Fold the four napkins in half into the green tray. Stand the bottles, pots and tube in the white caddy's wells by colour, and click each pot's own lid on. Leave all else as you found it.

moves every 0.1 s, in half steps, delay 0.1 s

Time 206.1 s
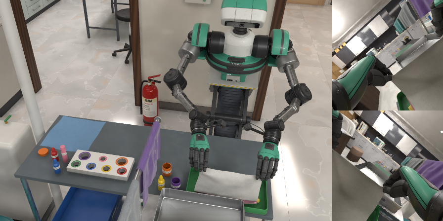C536 R537740480499583445498445417000t513537626i520551626m504549626r487547622l472548609e513716608 L589739469480583449531555577000t515458625i521449626m504452626r488453621l472451609e659719580

R496516481497502500500 L497518482498500501500
R497516485 L497516485
R496516488498500501500 L497514485497500500500
R496512488 L498512487
R498510490498500501500 L499510488498500501500
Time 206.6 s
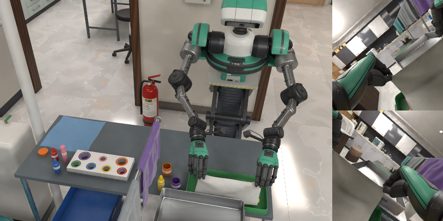C536 R536744475498582443498443418000t513537626i520551626m504548626r487547622l472548609e519715606 L588744465479583447531557576000t515458625i521449626m504452626r488453621l472451609e653718579

R498504494 L498504494
R499500498
hold
L501500502
hold
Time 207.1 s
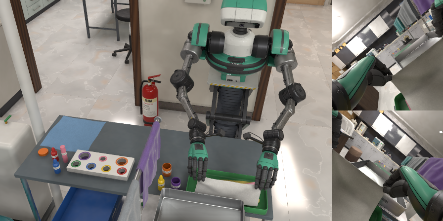C536 R535746474498582443498443418000t513537626i520551626m504548626r487547622l472548609e521714604 L587745464479582447531557576000t515458625i521449626m504452626r488453621l472451609e651717579

hold
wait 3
R502500506 L502500506
R502500510 L502500510
R503502515502500499500 L503502515502500499500
R503502518 L503502518
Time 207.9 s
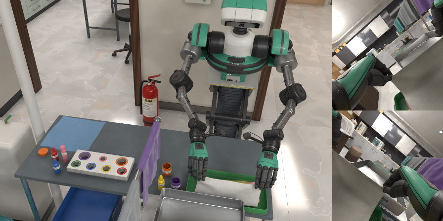C536 R536746475498582443498443418000t513537626i520551626m504548626r487547622l472548609e520715605 L588745465479582447531557576000t515458625i521449626m504452626r488453621l472451609e652718579

R504504519 L504504519502500499500
R505506521503500500500 L505504521
R506508523 L504508524502500499500
R503506522503500500500 L504508524503500498500
R504510524 L504510524
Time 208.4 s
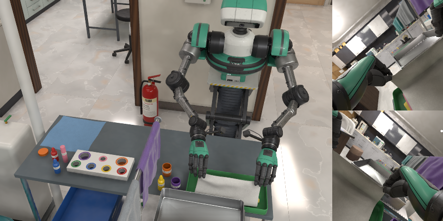C536 R537747479498583444497444417000t513537626i520551626m504548626r487547622l472548609e515719609 L589746469479583448531556577000t515458625i521449626m504452626r488453621l472451609e657722582

R504510524504500499500 L503510525503500500500
R506514525e480508514 L506514525504500499500
R504516524504500499500 L506516525
R504520524 L504520527503500498500
R504520524504500499500 L504520524503500498500e519508509
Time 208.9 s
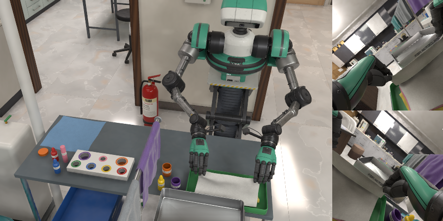C536 R538750486498585447497447415000t513537626i520551626m504549626r487547622l472548609e511722613 L590750477480585451532553579000t515458625i521449626m504452626r488453621l472451609e662726584

R505522521 L503522522504500499500
R504522519503500500500 L505522521
R504524519504500499500 L504524519504500499500
R503524518504500499500 L503526518503500498500
R503526515 L501524516503500498500
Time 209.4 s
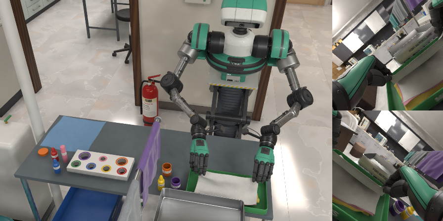C536 R539756492498586449497449414000t513537626i520551626m504549626r487547622l472548609e509726616 L591755482481586453532551580000t515458625i521449626m504452626r488453621l472451609e666729587

R502524513503498500500 L502524513503500498500
R502522510504498499500 L502524510504500499500
R502524510504500499500 L502524510
R501522509504500499500 L502522510503500498500
R500518507506500501500 L501520509503500498500
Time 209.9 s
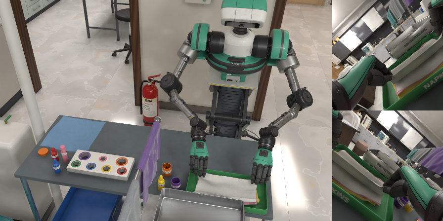C536 R540763496499588452497452412000t513537626i520551626m504549626r487547622l472548609e508728619 L592763486482588456532548582000t515457624i521449626m504452626r488453621l472451609e667732589

R499518506 L499518506503500498500
R501516504504500499500 L500518503506500498500
R500514503504500499500 L500514503506500498500
R501512502506500501500 L500512503
L500506503502500499500
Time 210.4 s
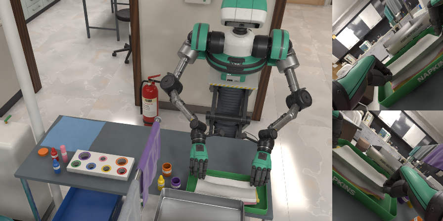C536 R540768497499590456497456410000t513537626i520551626m504549626r487547622l472548609e509729619 L592768487484590460533543584000t515457624i521449626m504452626r488453621l472451609e666732589

R500500500 L501502502502500499500
hold
hold
hold
hold
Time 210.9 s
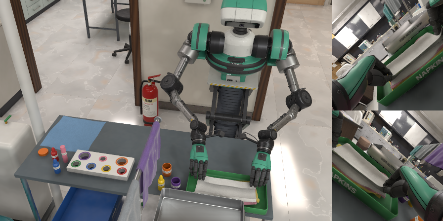C536 R540769497499590457497457410000t513537626i520551626m504549626r487547622l472548609e509729618 L592769488485591460533542584000t515457624i521449626m504452626r488453621l472451609e666733589

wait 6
R499496498t503521492m500494497l500501500 L498496497i499512496m501505497
R500494497502502499500t503516494i500491496m500497497r500502500l500502500 L497492495t501488496i500508497m501502498r500499500l500498500
R500492497t502504498i501502500m500505499r500508500l499509501 L498492497502502499500t500500499i500498499m500494499r500492500l500493500
R501494502504500499500t502504499i501501499m500503499r500505500l500505500 L500494500504502499500t500501500i500499500m500496500r500495500l500495500
R501494504507500500500t501498499i500506499m500508499r500508500l500506500 L501494502506500498500t500506500i499492500m500491500r500491500l500491500
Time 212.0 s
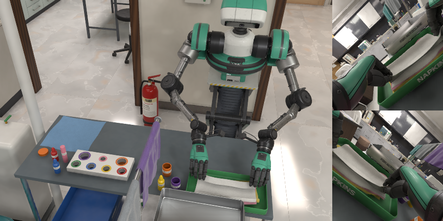C536 R540768497499591458496458409000t514538625i521552626m504551626r487550622l472552610e509728618 L591768487485591461534542584000t515459625i522449626m504450625r488450621l472449609e665732588

R502494506510500500500t501499499i500503499m500505499r500503500l501503499 L501494504508500497500t501501499i500494499m500497500r500498500l500498500
R502492506510500500500t501493500i500508500m501509500r500508500l501506499 L499492506509500496500t501506499i500490498m500494500r500494500l500494500
R502490506509498499500t500496500i500503500m500503500r500504500l500505500 L500490507509500496500t500502500i500497500m500499500r500498500l500498500
R501488509509500499500t500492500i500507500m500506500r500508500l500508500 L500488507509500496500t500506500i500494501m500494500r500493500l500493500
R501488509510500500500t500497500i500503500m500502500r500503500l500505500e491484494 L502486506509500496500i500498501m500496500r500496500
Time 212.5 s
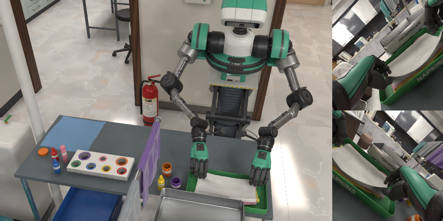C536 R540766498499594466497466406012t515534624i521560625m504561625r487560622l473562609e509726616 L591766489487594468535534587009t515465624i521440625m504442625r488441621l472440609e665729587

R501484509510500500500t500493500i500508500m500507500r500507500l500508500 L500484507508500497500t500508500i500493500m500491500r500491500l500492500
R501482509510500500500t500497500i500503500m500503500r500503500l500504500 L501484509508500497500t500502500i500499500m500498500r500498500l500498500e506484491
R504478512507500500500t500493500i500507500m500507500r500507500l500507500 L502476510508500497500t500506500i500494500m500494500r500494500l500494500
R505472514504500499500t500497500i500502500m500503500r500503500l500502500 L504470512t500502500i500498500m500498500r500498500l501498500
R503466518t500493500i500506500m500506500r500506500l500506500 L504466517t500508500i500493500m500493500r500493500l501493500
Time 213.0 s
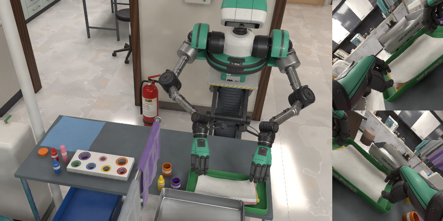C536 R541762501499596473496473404029t515525624i521569625m504569625r487569622l473572609e507722615 L592762491490596475536527589024t515473624i521433626m504433625r488432621l472431610e666726585

R504460519497500500500t500497500i500503500m500503500r500503500l500503500 L504460519498500501500t500502500i500498500m500498500r500499500l500498500
R506458525493500500500t500494500i500506500m500506500r500506500l500506500 L506458523492500503500t500506500i500494500m500494500r500494500l500494500
R507458531488500501500t500497500i500503500m500503500r500503500l500503500 L508458529488500504500t500502500i500498500m500498500r500498500l500498500
R507458541484500501500t500494500i500505500m500505500r500505500l500505500 L509458540485500506500t500507500i500493500m500493500r500493500l500493500
R510462549481500501500t500497500i500502500m500502500r500502500l500502500 L510462549483500507500t500502500i500498500m500498500r500498500l500498500
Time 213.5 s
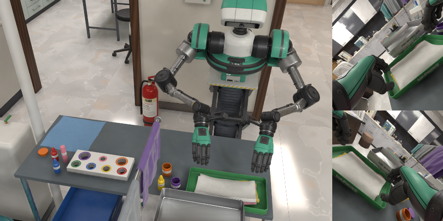C536 R542751508499594467496467406042t515519624i521575625m504576625r487576622l473578609e501722619 L593751497488594469535533588037t515479624i521427626m504427625r488426621l473424610e672725586

R513470557481500501500t500495500i500504500m500504500r500504500l500504500 L512470555483500507500t500507500i500494500m500494500r500494500l500494499
R512478555483500500500e468508542 L511478554486500508500
R508490536 L507488534491500504500l500496500
L502498513
R500502500500500500500
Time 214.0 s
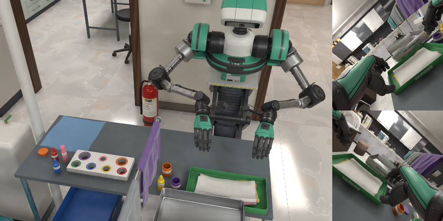C536 R544745519499589455496455411052t515513624i521580625m504580625r487580622l472582609e493724629 L596744508483589457533546582051t515486624i521420626m504420625r487420621l472417609e683729593

hold
hold
R499502491503498500500t500502500i500498500m500498500r500498500l500498500 L498500494503502500500t501498500i500501500m500501500r500502500l500502500
R497504482504496499500t501505500m500499500r500496500l500496500 L496504483504504499500t501496500i500503500m500503500r500503500
R496508476507496500500t500503500m500499500r500498500l500498500 L494508475506504498500i500502500m500501500r500504500l500504500
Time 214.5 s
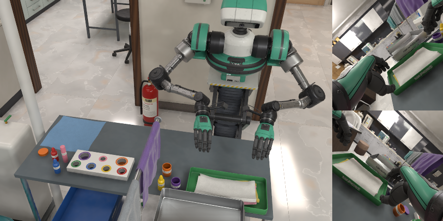C536 R544745518499590456497456410050t515514624i521579625m504579625r487579622l472581609e493724629 L595745507483590459534544583050t515486624i521421626m504420625r488421621l472418609e683729593

R495512472507496500500t500502500r500495500l500495500 L494510470508504497500t500492499i500504499m500502499r500506500l500506500
R494512467507494500500t500507500i500496500m500498500 L493514469508504497500t500496500i500505500m500505500r500504500l500503500
R493514466507494500500t500504500i500495500m500496500r500496500l500496500 L491514467508504497500t500497500i500505500r500505500l500504500
R494516463507496500500t500504500m500496500r500495500l500496500 L492516464506504498500t500498500i500504500m500505500r500504500l500504500
R494520463507496500500t500503500i500496500m500494500r500495500l500495500 L492516461505504497500t500497501i500505500m500505500r500505500l500504500
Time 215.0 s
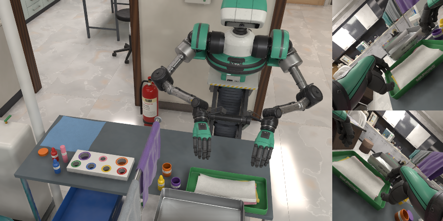C536 R543749510501593462501462407039t515521624i521574625m504576625r487573622l472575609e497722624 L593749499484593466538538584037t515479624i521428625m504426625r488428621l472425609e677727589

R494522460506496501500i500496500m500491500r500494500l500495500 L490520461505504497500i500505500m500505500r500505500l500504500e472484481
R491524460t500505500i500494500m500494500r500494500l500495500 L490522461t500495500i500505500m500505500r500505500l500505500
R491524460500498500500t500503500i500496500m500496500r500495500l500495500 L491524460503502500500t500495500i500505500m500505500r500505500l500505500
R492526461t500505500i500494500m500496500r500494500l500495500 L492526461t500495500i500505500m500505500r500505500l500505500
R492526461500500500500t500509500m500496500r500495500l500495500 L492526461t500495500i500505500m500505500r500505500l500506500
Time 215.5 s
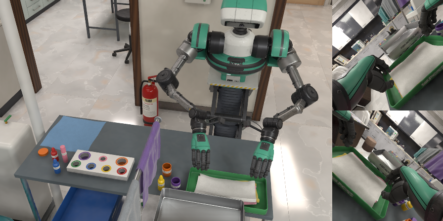C536 R541756499502594466504466406026t515526624i521567625m504567625r487564622l472567609e503721617 L591755488485594470541533585023t516473625i521435625m504434625r488436622l472432609e669724584

R494528463t500506500i500494500m500496500r500494500l500495500 L491526462t499495500i500505500m500505500r500505500l500506500
R493528466m500496500l500495500 L490528465t499495500i500505500m500505500r500504500l500506500
R494530467t500504500i500496500m500496500 L493528469t500495500i500504500m500505500r500503500
R494528470i500496500m500496500 L493528473t500498500i500501500m500501500
R496528476t500504500i500496500m500496500 L495528479t501494498i500504499m500502499
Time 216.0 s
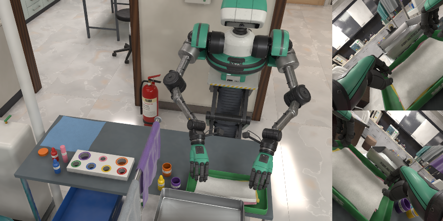C536 R539764490502594466504466406011t515534624i521560625m504560625r487557622l472560609e512720611 L589763479484594470541534585008t515465625i521443626m504442625r488442622l472440609e659722581

R496526483t500503499i500498500m500499500 L496528483t500497500i500501500m500501500
R496526488t500501500i500499500m500499500 L498526487t500495498i500503499m500502499
R498522490t500504499i500498499 L498522490t501490497i500505498m500503499
R499520491t500509497i500495498m500497499 L499518491t500501500i500499500m500500501
Rt499500500i500499500m500499500 L499512496t499504502m500499501
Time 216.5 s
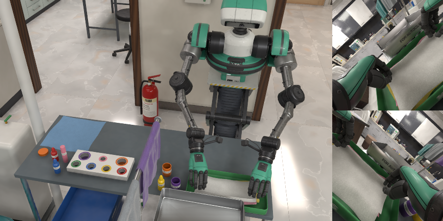C536 R538770486502594466504466406004t516538624i521556625m504558625r487557622l472559609e520719607 L588769475484594470541534585000t516458623i521446624m504444624r488443622l472441609e651721581

Rt500503499i500498500m500499500 L500504500
Rt501509497i499495498m500498499 Lt500502501
Rt500496502i500502501m500500501
Rt500494502m500501501
R500500500
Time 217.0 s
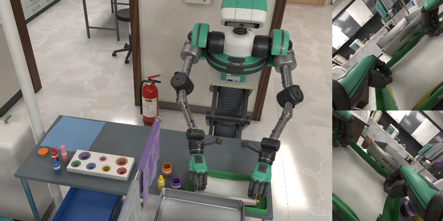C536 R538771485502594466504466406000t515541623i521555625m504556625r487557622l472559609e522719606 L588771475484594470541534585004t515462624i521444625m504443625r488443622l472441609e650721581

R500500497 L499500498
R498500494 L498498494
R497498492 L497498492
R500498493 L500498493
R500498493 L498498494
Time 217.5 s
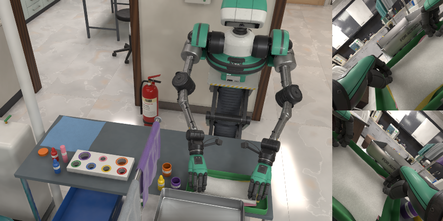C536 R538772484502594466504466406004t515537624i521556626m504557626r487557622l472559609e524718605 L588771473484594470541534585004t515462624i521444625m504443625r488443622l472441609e648720580

R498498494 L497496492
R500498493 L499498491
R497500492 L500498493
R498500494 L498498494
R498498494 L498498494
